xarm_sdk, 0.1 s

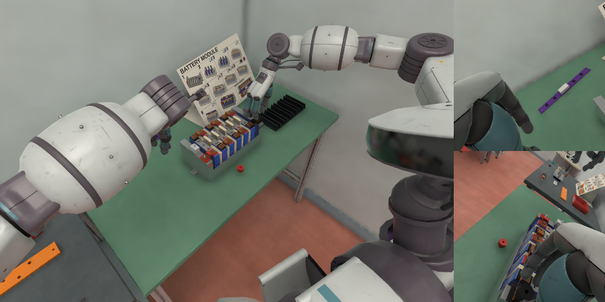R 754 -172 165, 1 0 -100, -26 97 0, 31, tips 21 32 153, 34 84 155, 9 84 154. L 641 260 308, 1 0 -100, -93 -36 0, 11, tips 22 -36 153, 23 -81 155, 9 -54 93. Base. Camera 101 331 850, 58 -32 -75, -50 -87 -2
right.set_servo_cartesian([753.8, -171.8, 165.5, -180.0, 0.8, -165.0])
right.set_gripper_position(222)
right.move_thumb(21.3, 32.4, 153.0)
right.move_index(33.9, 83.8, 154.9)
right.move_middle(9.1, 84.0, 154.4)
left.set_servo_cartesian([640.6, 259.5, 308.3, -179.7, -0.3, -69.2])
left.set_gripper_position(80)
left.move_thumb(21.7, -35.8, 153.5)
left.move_index(22.9, -80.5, 155.5)
left.move_middle(8.7, -54.3, 92.7)
base.move(0.0, 0.0, 0.0)

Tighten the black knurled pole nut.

right.set_servo_cartesian([754.2, -169.7, 165.1, -180.0, 0.1, -136.9])
right.set_gripper_position(223)
right.move_thumb(20.6, 32.0, 153.0)
right.move_index(33.9, 83.4, 154.8)
right.move_middle(9.1, 83.9, 154.5)
left.set_servo_cartesian([640.6, 259.8, 308.3, -179.8, -0.4, -69.2])
left.set_gripper_position(82)
left.move_thumb(21.8, -35.5, 153.5)
left.move_index(22.5, -80.3, 155.4)
left.move_middle(8.7, -54.3, 92.9)
base.move(-0.2, 0.1, 0.0)
